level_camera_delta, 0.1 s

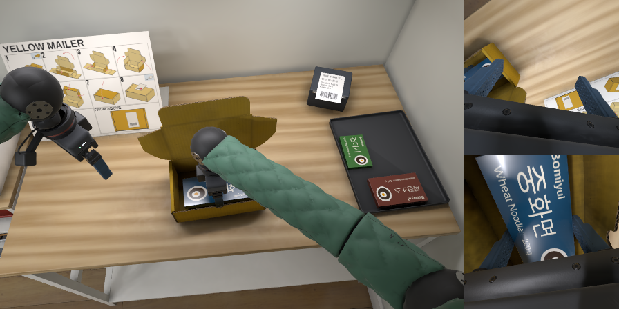R -75 800 387, -1 100 0, 14 0 -99, 84. L -342 590 360, 0 100 0, -81 0 59, 110. Base. Camera 832, -4 85 53, 100 4 0

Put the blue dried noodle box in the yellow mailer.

R500514500500500499511 L500500500 B500500500
